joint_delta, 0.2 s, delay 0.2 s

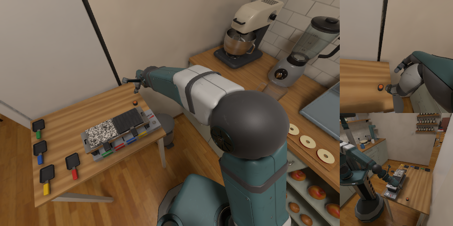R joints -65 28 94 11 36, 319 624 202, -21 40 -89, 80 59 7, 26, tips 15 19 124, 15 75 125, 7 43 74. Torso joints 639. Base. Head 33 56. Camera -1 212 698, 47 30 -83, 54 -84 0

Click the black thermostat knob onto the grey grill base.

R498515486503480501t500500500i500500500m500500500 B500500500
